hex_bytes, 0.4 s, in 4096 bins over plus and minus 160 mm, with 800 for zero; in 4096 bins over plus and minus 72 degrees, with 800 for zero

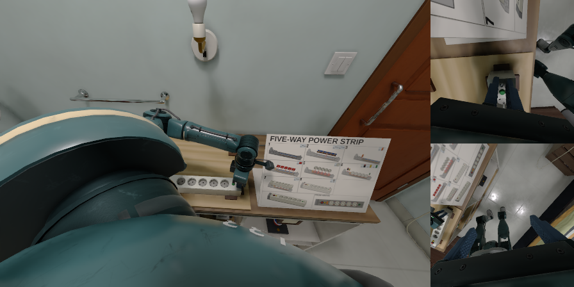R 381 163 4, 0 100 0, 68 0 -73, 110. L 100 525 304, 0 100 0, -35 0 -94, 15. Base. Head 47 45. Camera 600, 0 70 71, 100 0 0

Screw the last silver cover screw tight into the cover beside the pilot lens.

8008008008008008000007DB7BE7FE7FD800269DC5800800800800800
